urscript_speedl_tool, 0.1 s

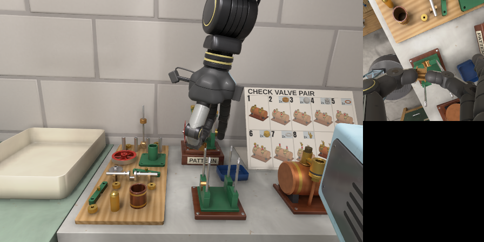R 51 199 484, -14 99 6, 40 0 92, 12, tips 0 -22 159, 30 97 176, 0 13 160, -30 97 176. Base. Camera 376, 1 29 96, 100 -4 0

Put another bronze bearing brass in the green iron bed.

speedl(in_tool([-0.075, 0.055, -0.043, -0.18, -0.03, 1.17]), a=5)
rq_move(255)
set_thumb([0.000, 0.000, 0.000])
set_index([0.000, 0.000, 0.000])
set_middle([0.000, 0.000, 0.000])
set_ring([0.000, 0.000, 0.000])
set_base([0.000, 0.000, 0.00])
